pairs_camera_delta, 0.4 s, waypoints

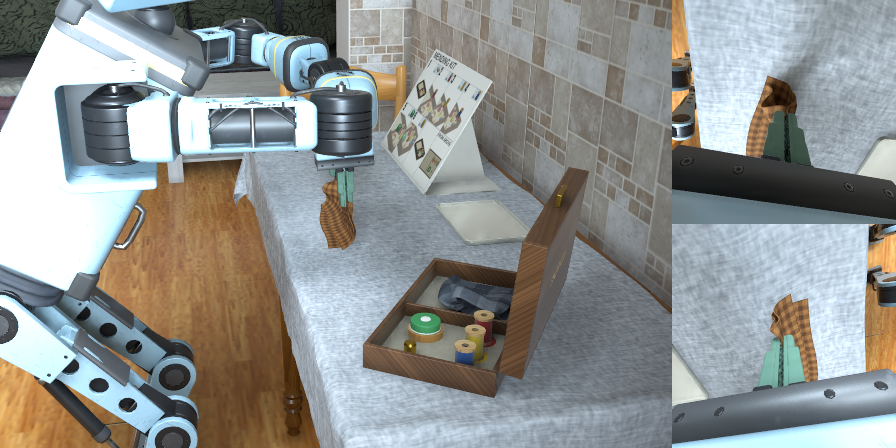R 20 -49 1631, 6 92 38, -99 11 -12, 2. L -2 -120 1810, 6 92 38, 99 -11 12, 3. Base. Camera 658, -1 -93 -37

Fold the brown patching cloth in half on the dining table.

R: position x=+51 y=+36 z=+22 rotation rx=-0.6 ry=-1.3 rz=+3.2 grip=-2 | L: position x=+51 y=+35 z=+24 rotation rx=-0.5 ry=-1.2 rz=+3.2 grip=+3 | base forward=+0 left=+0 turn_left=+0.0
